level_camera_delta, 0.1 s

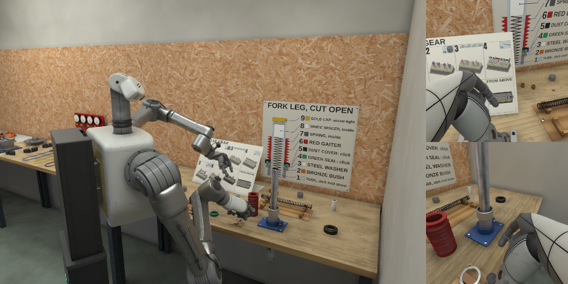R 128 667 1234, 15 84 52, 96 0 -27, 33, tips 14 17 124, 16 84 125, 6 47 80, -11 44 71. L 85 568 1521, 46 87 -20, -39 -1 -92, 31, tips 13 -18 134, 17 -83 135, 6 -47 80, -11 -44 71. Base. Camera 741, 0 26 97, 100 0 0

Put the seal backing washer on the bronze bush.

R486508502498497501501t500500500i500500500m500500500r500500500 L500500500t500500500m500500500r500500499 B500500500
